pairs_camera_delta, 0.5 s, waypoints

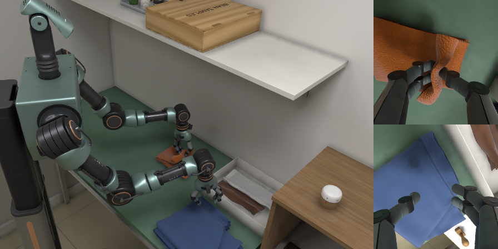R 83 309 1455, 8 75 65, 98 -19 9, 50, tips 0 -34 145, 12 33 147, -12 33 146. L -16 143 1807, 4 84 54, 83 28 -49, 5, tips 0 13 145, 12 -9 147, -12 -10 147. Base. Camera 1243, 4 -81 -58

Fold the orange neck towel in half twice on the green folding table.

R: position x=+0 y=+0 z=+0 grip=-1 thumb thumb_x=+0 thumb_y=+0 thumb_z=+0 index index_x=+0 index_y=+0 index_z=+0 middle middle_x=+0 middle_y=+1 middle_z=+0 | L: position x=+6 y=+11 z=+1 rotation rx=+0.0 ry=-0.1 rz=+0.0 grip=-5 thumb thumb_x=+0 thumb_y=-19 thumb_z=-9 index index_x=+0 index_y=+17 index_z=-8 middle middle_x=+0 middle_y=+16 middle_z=-7 | base forward=+0 left=+0 turn_left=+0.0
